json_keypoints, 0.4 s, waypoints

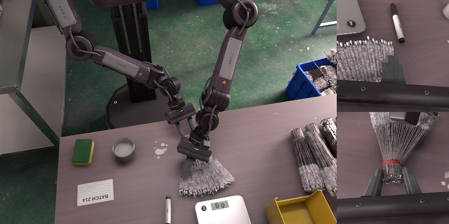R 500 164 22, 76 23 -61, 29 -96 0, 35. L 656 110 50, 61 -48 -62, -42 -87 26, 0. Camera 952 25 931, -54 7 -84, 17 99 -2
{"right": {"points": [408.0, 137.2, 95.0, 491.6, 190.8, 22.2, 507.5, 137.6, 22.4]}, "left": {"points": [582.4, 168.3, 125.0, 652.0, 101.6, 52.9, 660.4, 119.0, 47.6]}}

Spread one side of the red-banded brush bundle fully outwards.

{"right": {"points": [409.0, 137.4, 94.0, 497.5, 174.3, 21.1, 503.2, 155.2, 21.2]}, "left": {"points": [577.1, 163.0, 137.3, 643.8, 93.5, 65.0, 652.8, 110.9, 59.5]}}
